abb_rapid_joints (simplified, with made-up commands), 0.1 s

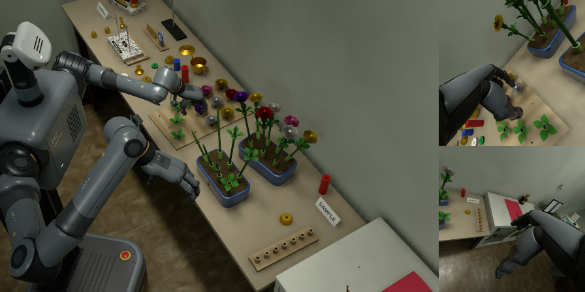R joints 68 74 -24 110 -103 100 -135, 500 -176 1260, 0 0 -100, 100 0 0, 96, tips 17 -13 122, 29 106 123, 6 107 125, -18 107 121. L joints -25 45 4 132 14 -80 51, 403 438 910, -7 6 -100, -84 -54 3, 32, tips 17 -13 123, 27 -80 124, 6 -44 75, -13 -40 66. Torso joints 695. Base. Camera 758 -931 2333, -12 64 -76, 98 19 1
T_ROB_R: MoveAbsJ [67.8,73.5,-24.5,110.1,-103.2,100.3,-134.8], v10, fine, tool0;
T_ROB_R: g_MoveTo 96.0;
T_ROB_R: Set_thumb [16.8,-12.7,121.9];
T_ROB_R: Set_index [29.1,106.0,123.5];
T_ROB_R: Set_middle [5.6,107.0,124.6];
T_ROB_R: Set_ring [-18.0,106.8,121.1];
T_ROB_L: MoveAbsJ [-25.4,45.3,3.8,131.9,13.9,-79.7,50.8], v10, fine, tool0;
T_ROB_L: g_MoveTo 32.5;
T_ROB_L: Set_thumb [17.0,-12.7,123.3];
T_ROB_L: Set_index [26.5,-79.6,124.4];
T_ROB_L: Set_middle [5.6,-43.7,74.8];
T_ROB_L: Set_ring [-13.1,-40.4,66.2];
Set_torso [695.4];
Set_base [0.0,0.0,0.0];

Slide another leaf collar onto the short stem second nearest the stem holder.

T_ROB_R: MoveAbsJ [67.7,73.5,-24.5,110.1,-103.2,100.2,-134.8], v10, fine, tool0;
T_ROB_L: MoveAbsJ [-31.7,38.3,-0.6,132.8,2.2,-77.2,59.6], v400, fine, tool0;
T_ROB_L: Set_thumb [17.1,-12.8,123.4];
T_ROB_L: Set_index [26.2,-79.7,124.4];
T_ROB_L: Set_middle [5.6,-43.9,74.5];
T_ROB_L: Set_ring [-13.2,-40.4,66.3];
